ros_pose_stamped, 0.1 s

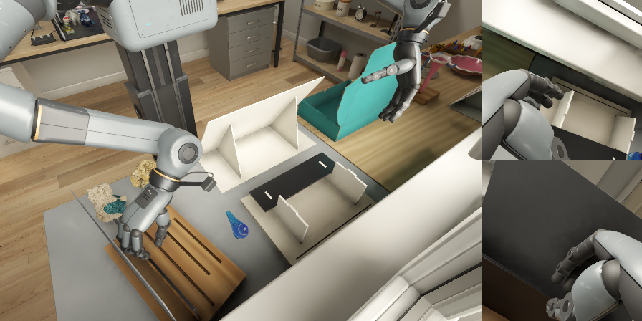R 456 -331 150, 14 -23 -96, 12 -96 25, 18, tips 17 30 123, 25 64 125, 6 64 125, -14 65 121. L 585 264 319, -24 -80 -56, -66 -29 69, 96, tips 17 13 122, 29 -106 123, 6 -107 125, -18 -107 121. Base. Camera 755 -336 665, -51 45 -73, 66 75 0
right_pose: {position: {x: 0.4558, y: -0.3308, z: 0.1502}, orientation: {x: 0.988, y: 0.071, z: 0.060, w: 0.122}}
right_gripper: {position: 0.0180}
right_thumb: {thumb_x: 0.0168, thumb_y: 0.0297, thumb_z: 0.1234}
right_index: {index_x: 0.0251, index_y: 0.0643, index_z: 0.1249}
right_middle: {middle_x: 0.0056, middle_y: 0.0641, middle_z: 0.1247}
right_ring: {ring_x: -0.0142, ring_y: 0.0646, ring_z: 0.1206}
left_pose: {position: {x: 0.5850, y: 0.2644, z: 0.3186}, orientation: {x: 0.799, y: -0.374, z: 0.070, w: 0.466}}
left_gripper: {position: 0.0960}
left_thumb: {thumb_x: 0.0167, thumb_y: 0.0131, thumb_z: 0.1218}
left_index: {index_x: 0.0291, index_y: -0.1059, index_z: 0.1231}
left_middle: {middle_x: 0.0056, middle_y: -0.1069, middle_z: 0.1248}
left_ring: {ring_x: -0.0180, ring_y: -0.1074, ring_z: 0.1214}
base: {forward: 0.0000, left: 0.0000, turn_left: 0.000}

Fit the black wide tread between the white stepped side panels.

right_pose: {position: {x: 0.4609, y: -0.3380, z: 0.1328}, orientation: {x: 0.988, y: 0.070, z: 0.063, w: 0.124}}
right_gripper: {position: 0.0179}
right_thumb: {thumb_x: 0.0168, thumb_y: 0.0301, thumb_z: 0.1233}
right_index: {index_x: 0.0247, index_y: 0.0643, index_z: 0.1249}
right_middle: {middle_x: 0.0056, middle_y: 0.0638, middle_z: 0.1242}
right_ring: {ring_x: -0.0146, ring_y: 0.0651, ring_z: 0.1207}
left_pose: {position: {x: 0.5851, y: 0.2645, z: 0.3184}, orientation: {x: 0.799, y: -0.374, z: 0.070, w: 0.465}}
left_gripper: {position: 0.0959}
left_thumb: {thumb_x: 0.0168, thumb_y: 0.0135, thumb_z: 0.1218}
left_index: {index_x: 0.0290, index_y: -0.1068, index_z: 0.1235}
left_ring: {ring_x: -0.0184, ring_y: -0.1074, ring_z: 0.1215}
